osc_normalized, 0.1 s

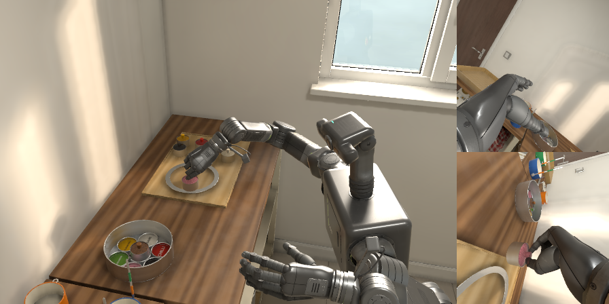R 542 -304 988, 54 -33 -77, 52 86 -1, 4, tips 15 33 124, 16 58 126, 6 45 63, -10 42 56, -22 41 51. L 353 301 1219, 59 -80 -14, -79 -53 -29, 96, tips 15 12 123, 21 -106 124, 4 -106 125, -13 -107 122, -28 -104 102. Base. Camera 465 926 1858, -4 -84 -53, -100 4 1

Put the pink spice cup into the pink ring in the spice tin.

[0.068, 0.128, 0.000, -0.002, 0.004, 0.090, 1.00, 0.000, 0.000, 0.000, 0.000, 0.000, 0.000, 0.000, 0.000, 0.000, 0.000, 0.000, 0.000, 0.000, 0.000, 0.000, 0.000, 0.000, 0.000, 0.000, 0.000, 0.000, -1.00, 0.000, 0.000, 0.000, 0.000, 0.000, 0.000, 0.000, 0.000, 0.000, 0.000, 0.000, 0.000, 0.000, 0.000, 0.000, 0.000, 0.000, 0.000]
